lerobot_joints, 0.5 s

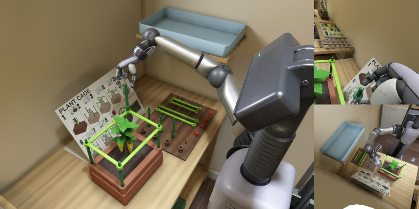R joints 108 50 92 64 -52 -78 -7, 567 -177 1127, -25 41 -88, 83 56 2, 19, tips 12 17 105, 13 61 105, 5 37 60, -8 32 54. Torso joints 736. Base. Camera 87 392 1657, 39 -65 -65, -85 -52 1
{"j1.pos": 108.3, "j2.pos": 49.7, "j3.pos": 92.4, "j4.pos": 64.1, "j5.pos": -51.8, "j6.pos": -78.2, "j7.pos": -6.7, "grip.pos": 24, "thumb_x.pos": 12.2, "thumb_y.pos": 17.1, "thumb_z.pos": 104.6, "index_x.pos": 13.3, "index_y.pos": 61.1, "index_z.pos": 105.3, "middle_x.pos": 5.3, "middle_y.pos": 36.6, "middle_z.pos": 59.9, "ring_x.pos": -8.2, "ring_y.pos": 32.4, "ring_z.pos": 53.9, "t1.pos": 736.4, "forward.pos": 0.0, "left.pos": 0.0, "turn_left.pos": 0.0}

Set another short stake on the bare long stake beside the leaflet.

{"j1.pos": 111.6, "j2.pos": 60.0, "j3.pos": 93.1, "j4.pos": 80.0, "j5.pos": -52.0, "j6.pos": -77.7, "j7.pos": 0.4, "grip.pos": 30, "thumb_x.pos": 12.2, "thumb_y.pos": 13.8, "thumb_z.pos": 104.4, "index_x.pos": 13.0, "index_y.pos": 64.9, "index_z.pos": 105.0, "middle_x.pos": 5.3, "middle_y.pos": 36.1, "middle_z.pos": 61.6, "ring_x.pos": -8.2, "ring_y.pos": 33.6, "ring_z.pos": 55.4, "t1.pos": 736.6, "forward.pos": 0.0, "left.pos": 0.0, "turn_left.pos": 0.0}
